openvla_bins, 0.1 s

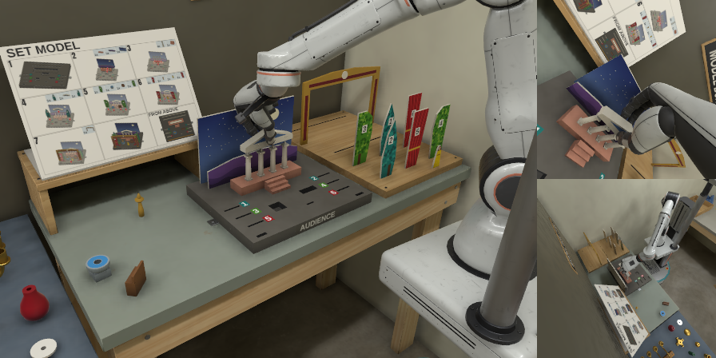R -11 -114 1179, 26 61 75, -62 -49 62, 19, tips 21 47 177, 34 86 178, 9 88 178, -14 60 80, -31 59 72. Base. Camera 1436, 1 -88 -48

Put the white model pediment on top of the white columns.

128 129 128 128 129 129 8 128 128 128 128 128 128 128 128 128 128 128 128 128 128 128 128 128 128
